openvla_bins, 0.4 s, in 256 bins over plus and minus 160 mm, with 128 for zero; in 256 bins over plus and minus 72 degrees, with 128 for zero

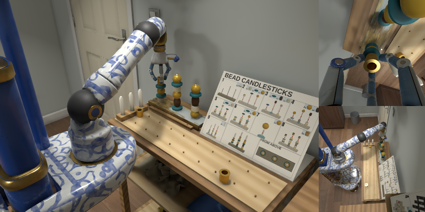R 6 -140 1370, 3 88 47, -80 30 -51, 39, tips 0 -28 146, 24 14 147, -24 14 147. Base. Camera 688, -4 -88 -47

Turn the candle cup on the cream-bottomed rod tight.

128 128 128 126 81 103 30 128 133 129 125 126 128 131 126 128 128 128 128
